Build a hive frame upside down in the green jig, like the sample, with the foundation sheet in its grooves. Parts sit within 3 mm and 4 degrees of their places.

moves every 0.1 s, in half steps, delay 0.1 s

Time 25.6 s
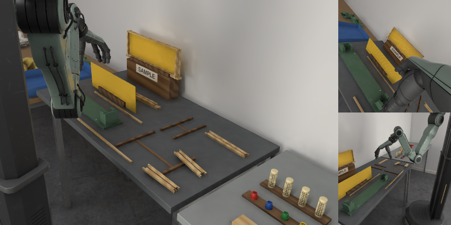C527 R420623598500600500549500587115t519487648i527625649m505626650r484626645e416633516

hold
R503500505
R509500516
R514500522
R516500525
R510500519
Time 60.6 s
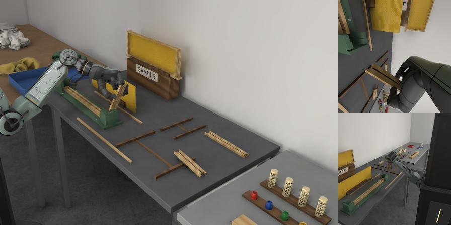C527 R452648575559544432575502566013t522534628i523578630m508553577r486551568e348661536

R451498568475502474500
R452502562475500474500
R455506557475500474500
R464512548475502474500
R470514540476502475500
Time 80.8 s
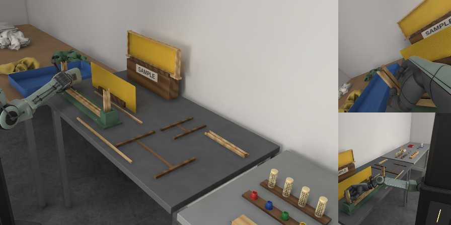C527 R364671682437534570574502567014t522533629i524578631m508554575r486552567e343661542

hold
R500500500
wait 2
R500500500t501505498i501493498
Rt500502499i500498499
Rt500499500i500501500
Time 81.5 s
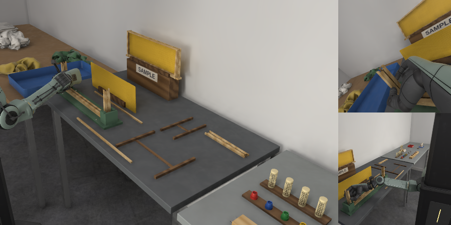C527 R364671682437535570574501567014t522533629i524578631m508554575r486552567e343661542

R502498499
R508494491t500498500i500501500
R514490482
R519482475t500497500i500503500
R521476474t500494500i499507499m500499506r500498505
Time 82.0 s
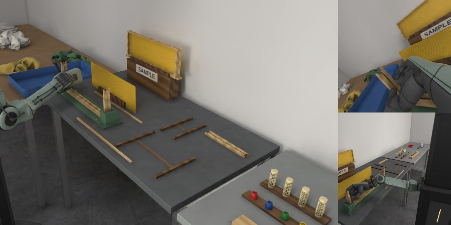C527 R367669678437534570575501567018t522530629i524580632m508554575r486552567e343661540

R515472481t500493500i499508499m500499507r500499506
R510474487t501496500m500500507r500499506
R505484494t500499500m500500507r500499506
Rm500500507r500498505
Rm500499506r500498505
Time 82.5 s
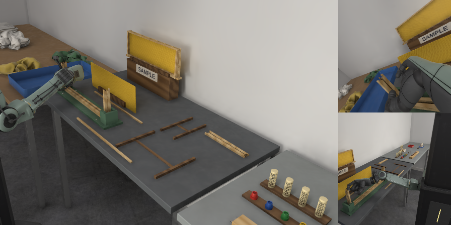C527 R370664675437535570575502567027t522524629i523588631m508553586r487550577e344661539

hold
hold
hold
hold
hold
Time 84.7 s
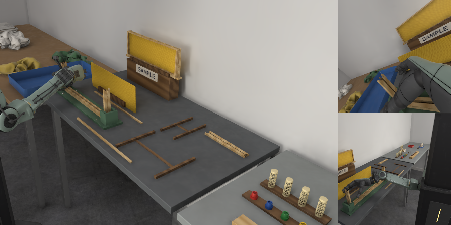C527 R370664675437534570574501567115t520487647i527625649m505625650r484625645e344661539

R500490500r500501500e500492500
R500478500e500480500
R500466500e500466500
R500456500e500460500
R500448500e501458502
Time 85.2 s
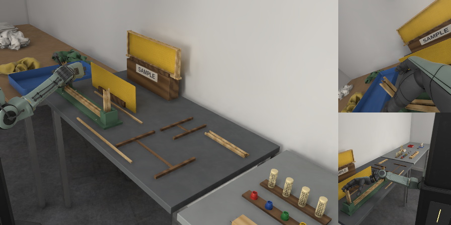C527 R370657675437534570574501567115t519487647i527625649m505626650r484627645e344655539

R500452500e501458502
R500460500e500460500
R500462500e500460500
R499460498e500460500
R499460498e500460500
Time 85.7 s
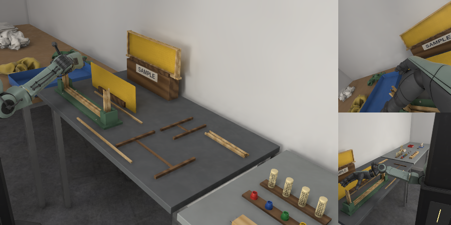C527 R370645675437535570574501567115t519487647i527625649m505626650r484627645e344643539

R500462500e500460500
R500460500e500460500
R500458500e500460500
R500460500e500460500
R500462500e500460500
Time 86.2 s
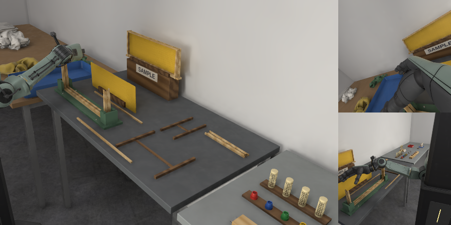C527 R370633675437535570574501567115t519487647i527625649m505626650r484627645e344632539

R500464500e500460500
R500472500e499460498
R500484500e499472498
hold
hold
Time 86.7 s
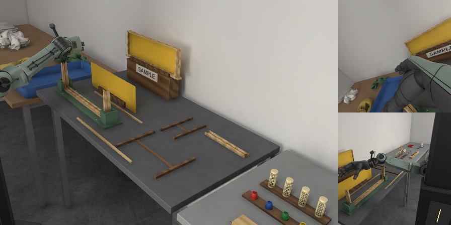C527 R370626675437535570574501567115t519487647i527625649m505626650r484627645e344624539

hold
hold
hold
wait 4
R515502496495500494500t500508501i500494501m500496500r500496500
R532508496489500488500t500511501i500491501m500493500r500492500
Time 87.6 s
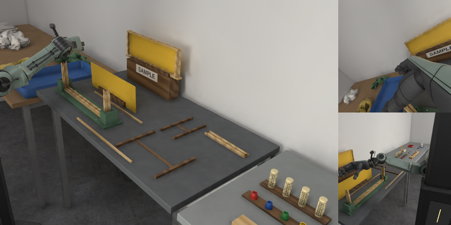C527 R370627675437535569574501567115t519487647i527625649m505626650r484626645e344624540

R549512495482498483500t500513501i500488501m500490500r500490500
R562516493477498477500t500512500i500489500m500489500r500489500
R567518492475498474500t500511500i500490500m500489500r500489500
R567518492474498472500t500511500i500490500m500489500r500489500
R567516492474498472500t500511500i500490500m500489500r500489500
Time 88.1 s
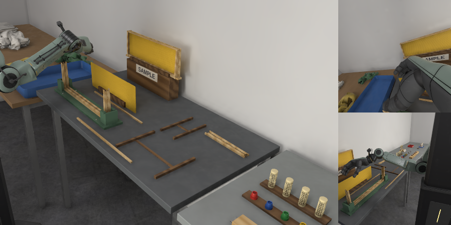C527 R386632673446559559573500568084t520506649i527607650m505610650r484610645e352620547

R567518492475500474500t500512500i500489500m500489500r500489500
R567518492474500472500t500510500i500490500m500489500r500489500
R567518492474498472500t500510500i500489500m500489500r500489500
R565518493474498472500t500508500i500489500m500489500r500489500
R562518493474498472500t500508500i500489500m500489500r500489500
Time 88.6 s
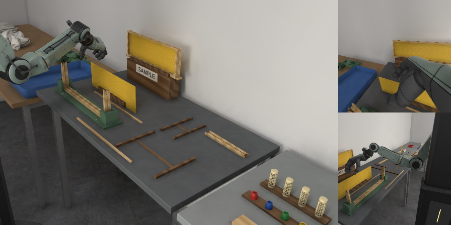C527 R406638670463584541572498569051t519522649i527591650m505593650r484593645e360615556

R560518492474498472500t500509500i500489500m500489500r500489500
R555520493475500474500t500509500i500493500m500489500r500489500
R554520494475500474500t500504500i500494500m500495500r500495500
R549520495474498472500t500503500m500496500r500496500
R540522497473498475500i500497499
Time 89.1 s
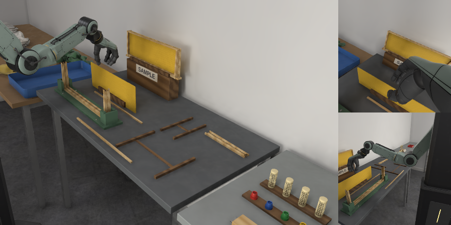C527 R423645667486598517570498571027t520533649i527578650m505579650r484579645e365608564

R530524497476498475500t501509498i500495498m500496499
R519526498484498482500t500502500i500501500m500499500
R507528500493500490500t500501500i500502501
R502518499498500497500i500503501
hold
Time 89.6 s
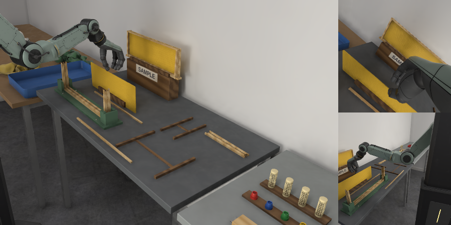C527 R430652665501600501569498572021t520536648i527576650m505576650r484577645e365606568

hold
hold
R500510500
R500524500
R500540500
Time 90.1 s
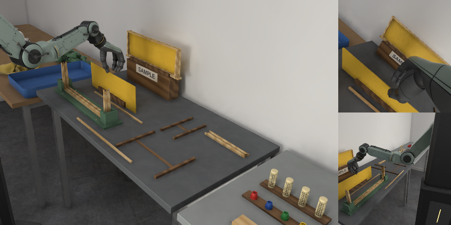C527 R430655665501600501569498572022t520536649i527577650m505577650r484577645e365606568

R500550500
R499556498
R499552498
R500534500
R500514500
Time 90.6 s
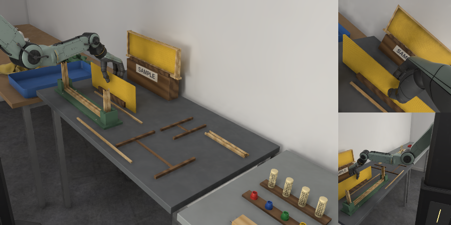C527 R430668665501600501569499572022t520536649i527577650m505577650r484577645e365606568

hold
hold
hold
Rt500503500i500496500m500496500r500497500
R500502500t500505500i500494500m500495500r500495500
Rm500495500
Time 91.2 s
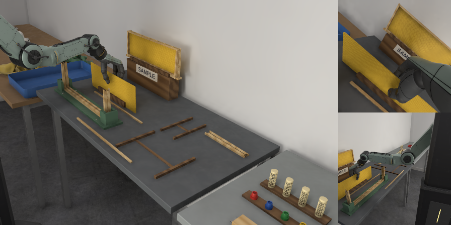C527 R430669665501600501569498572017t520538649i527574650m505574650r484575645e365606568

Rt500504500i500494500m500495500r500495500
Rt500504500i500494500m500495500r500495500
Rt500504500i500494500m500495500r500495500
Rt500504500i500494500m500494500r500495500
Rt499504500i500495500m500494500r500495500
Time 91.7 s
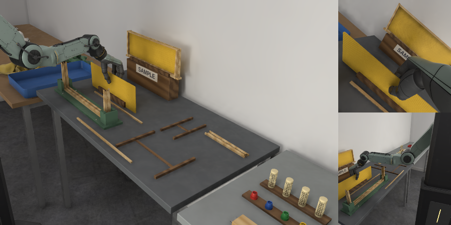C527 R430669665501600501569498572003t520544649i527565651m505566650r484567645e365606568

Rt499504500r500495500
Rt500503499i500496498m500500499r500494500
Rt501509496i500494497m500500498r500494500
R502498499t502515495i499491496m500498498
R500484500t501515495
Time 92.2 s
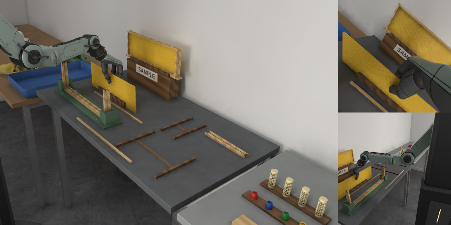C527 R430669665501600501569498572000t520546648i527564650m505563649r484560646e365606567

R500470500i499490496m500497499r500497499
R499460498i500489496
R499454498
R500456500r501496498
R500464500
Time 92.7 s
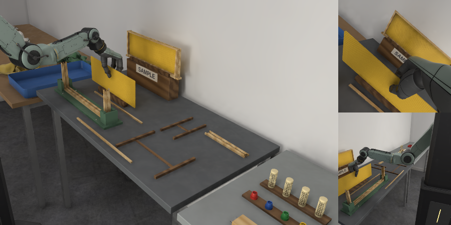C527 R430658665501600502569498572000t520546648i528564650m505562649r484559646e365606567

R500480500
hold
hold
R490484493
R481466485
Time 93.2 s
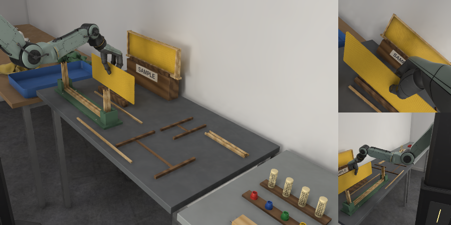C527 R429654665501600501569498572000t520546648i528564650m505562649r484559645e364607567

R472448476500500497500
R463434471500498497500
R456430466502498499500
R455426464502498499500
R454426462
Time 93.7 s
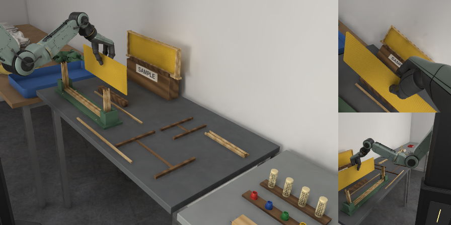C527 R419637657504600504568495573000t520546648i528564650m505562649r484559645e358613561

R452428461499498498500
R450432458
R445442454498498501500
R444464452
R446490453498498504500
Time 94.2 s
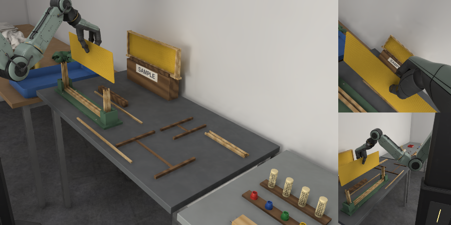C527 R405621644505600504567494574000t520546648i528564650m505562649r484559645e352617556

R463512468
R483524488497500502500
R495518496
R500506500
R500502500498500501500
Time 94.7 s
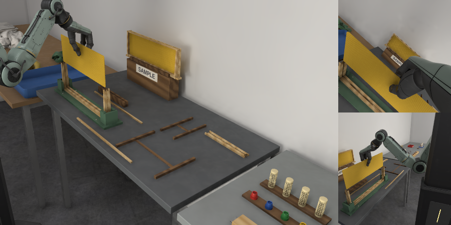C527 R399624640503600503567496574000t520546648i528564650m505562649r484558645e349619551

hold
hold
hold
R502502499502500499500
R502504499
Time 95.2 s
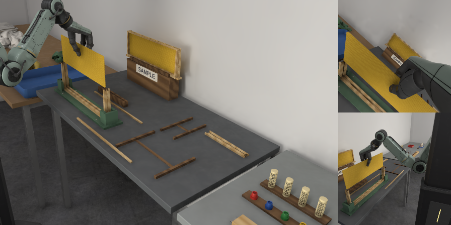C527 R399625640503600503567496574000t520546648i528564650m505562649r484558645e349619551

R502506499
hold
R499504498500498500500
hold
R500500500
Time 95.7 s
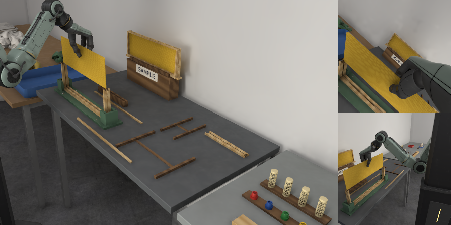C527 R399626640503600503566496575000t520546648i528564650m505562649r484558645e349620550

hold
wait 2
R500504500
R500506500
R499508498
R499510498
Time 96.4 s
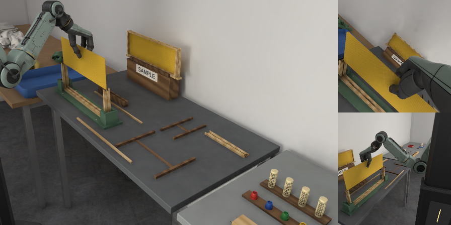C527 R400627640503600503566496575000t520546648i528564650m505562649r484558645e349620550

R500510500
R500510500
R500510500
R500512500
hold
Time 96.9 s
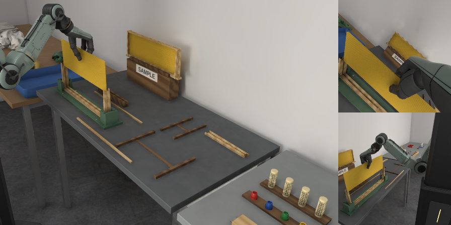C527 R400631640503600503566496575000t520546648i528564650m505562649r484558645e348621548

hold
hold
hold
hold
hold
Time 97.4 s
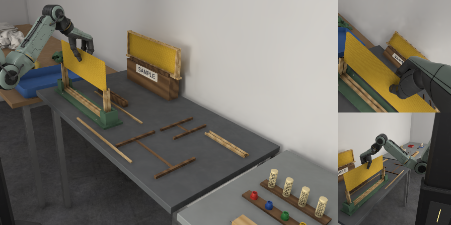C527 R400631640503600503566496575000t520546648i528564650m505562649r484558645e348621548

hold
hold
hold
R499508498
R500520500
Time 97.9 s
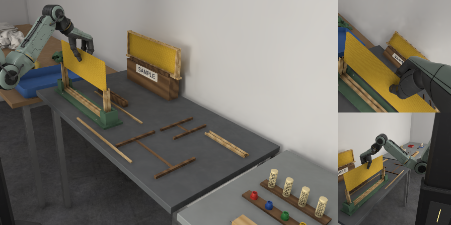C527 R400632640503600503566496575000t520546648i528564650m505562649r484558645e348621548

R500532500
R500542500
R500552500
R499560498
R499562498
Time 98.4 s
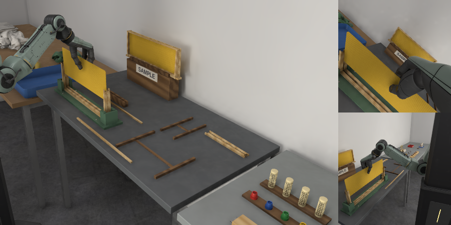C527 R400645640503600503566496575000t520546648i528564650m505562649r484558645e345623543

R500560500
R500552500
R500546500
R499536498
R499524498m501497499r500498499
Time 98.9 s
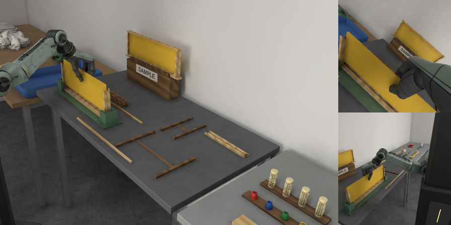C527 R400659640503600503566496575000t520546648i528564650m505562649r484558645e343624539

R500516500
R500512500
R500510500
R500506500
R500502500
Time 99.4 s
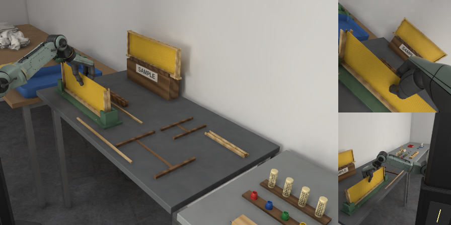C527 R400663640503600503566496575000t520546648i528564650m506562649r484558645e342625538

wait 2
R500502500t501507498i499494498m500499499r500499499
Rt500501500i500499500m500499500r500499500
Rt500499500i500501500m500501500r500501500
Rm500501500r500501500
Rt500499500i500501500m500502500r500502500
Ri500501500m500502500r500502500
Rt500495499i500507500m500505500r500505500
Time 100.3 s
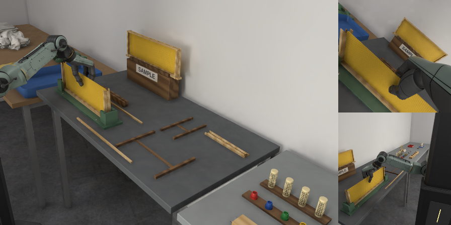C527 R400663640503600503566496575002t520544649i528566651m506564649r484560645e342625538

Rt500491499i500511499m500510500r501508500
Rt500491500m500510501r500514500
Rt499495501i500505500m500508501r500512500
Rt499500501
hold
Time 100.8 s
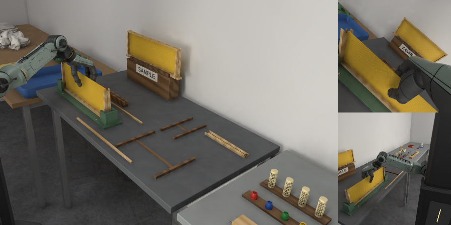C527 R400663640503600503566496575021t519535649i528576650m506575650r484575645e342625538

Rt500501500
hold
hold
hold
R500482500t500504500i500495500m500496500r500497500
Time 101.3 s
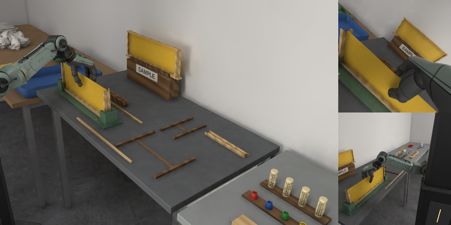C527 R400663640503600503566496575020t519537649i528576650m506576650r484576645e342625538

R500462500t500506500i500494500m500495500r500495500
R500452500i500493500m500495500
R500452500t500505500i500493500m500495500r500495500
R502452499t500505500i500493500m500495500r500495500
R509454498498502501500t500505500i500493500m500495500r500495500
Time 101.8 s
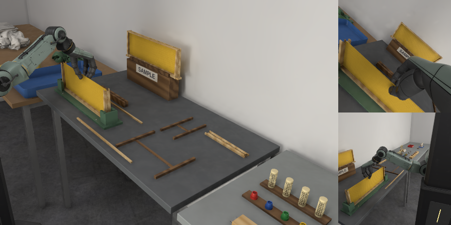C527 R400651640503600503566495575004t520544649i528566651m506568650r484569645e344624541

R537460499498504504500t500505500i500495499m500495500r500495500
R566472500496504505500m500498500r500495500
R585500496494506505500t500506498i499496498m500498499
R591526491495508504500t501512495i499493497m500497498
R586546484497506502500t502516494i499490496m500495498
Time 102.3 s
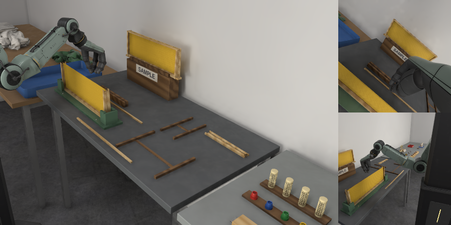C527 R417648639499600499570501571000t519550648i527562650m506563649r484563645e354619548

R580556479497506502500
R576564477497506502500
R571568478498506501500t501506498i500495498m500501500
R570572479498506501500t501500500i500498500
R565576480498506501500i500498499
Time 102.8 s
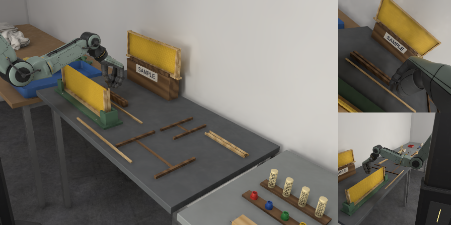C527 R438665633495600496574506568000t519551648i528563650m506562649r484563645e363616549

R558578481498506501500m500501500
R547574482498506501500
R529562488
R511546494499502498500
R502524499
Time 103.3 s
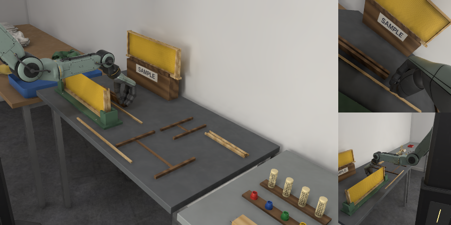C527 R449683629493600494576509564000t519549648i528563650m505563649r484563645e371612552

R498508501
hold
hold
R500508497
R500516497
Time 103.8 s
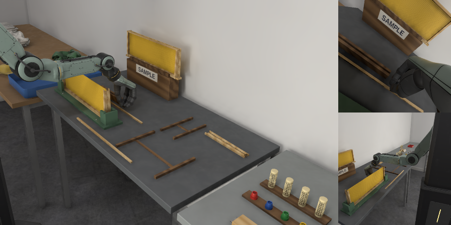C527 R449685629494600494576509564000t519549648i528563650m505563649r484563645e370612552

R500520500
R500520500
R500516500
R502510499
R514504489500498500500t501504498i500496499m500499500
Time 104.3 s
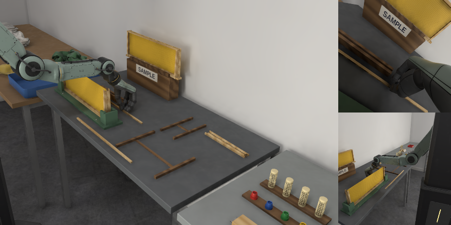C527 R449689629494600495576508564000t519549648i528563650m505563649r484563645e371612552

R527504479500496500500t501505498i499494499r500496500
R537502472500494500500t501505499i499493499
R541502468500494500500
R543504467500496500500
R543504467500496500500t501506498
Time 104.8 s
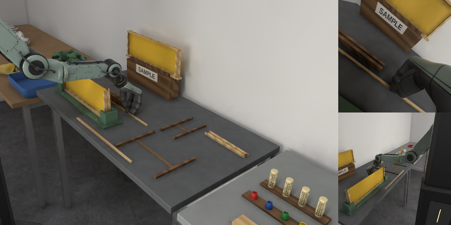C527 R459689622494600494573508568000t519548649i527560650m505562649r484559645e378609551

R538504471500494500500
R532504476t502508498i500495498m500499500
R519504485i500494498
R506504495t502510497i499494498
Rt502507498i499496499
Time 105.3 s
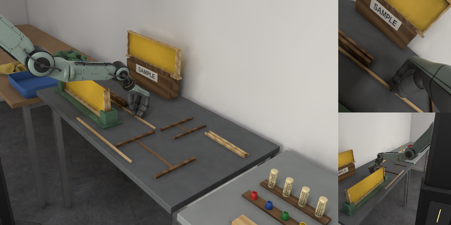C527 R466689617494600494571508569000t519549649i528560650m505562649r484559645e383606550

Rt502508498i499495498
R499500498t502508498i500494498m500499500
R499484498t502507498i500495498
R500464500t502505499i500500499m500500501r500504500
R500450500m500501500
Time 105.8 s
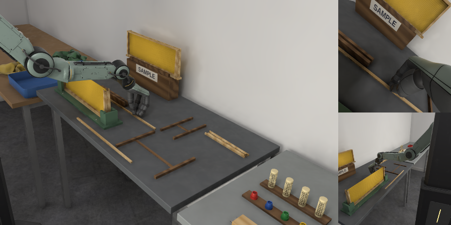C527 R466686617494600494571508569000t518548649i528559650m505562649r484559645e382607549

R498448501m499500500r500503500
R500468500t502505499i500501500m500500499
Rm500499500
hold
hold
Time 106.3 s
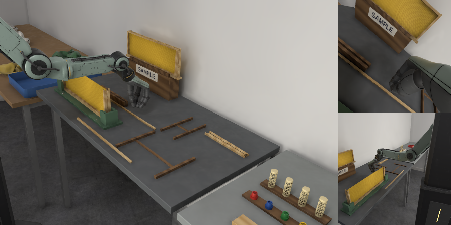C527 R466679617494600494571508569000t518548649i527560650m505561649r484562645e380608548

Rt501503499i500502500m500501500
hold
Rt501500500i500506501m500500499
Rt500487502i500523504m501493493r501496496
Rt501476503i498544504m502484471r503483480
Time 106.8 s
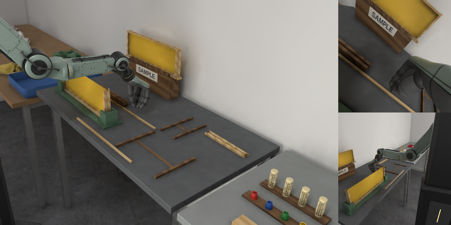C527 R466679617494600494571508569000t518546650i527563651m506560647r484561645e381608548

Rt501451501i495551501m502488452r504480455
Rt502452497i494543496m502497454r502491445
Rt501464496i494522496r500503457
Rt500482496i496515495
Ri498510497m500502496
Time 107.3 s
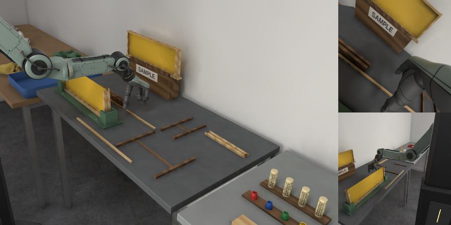C527 R466679617494600494571508569077t520489648i520619650m508550594r487548582e381608548

Rm500502496r500501498
hold
hold
R488504511502502499500t500508501i500497501
R477508523503506498500t500512502i500493502
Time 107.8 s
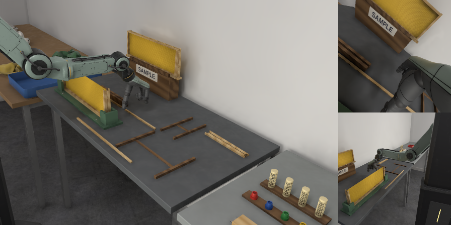C527 R465679618494600495572508569081t519488648i519625648m508552590r487549580e380609548

R465516534502512496500t500514501i500490502
R456520544505516494500t500512500i500489501
R453526544507518492500t500510500i500490500
R458532537505516494500t500509499i500491499
R476532521504510495500t500508496i500491500
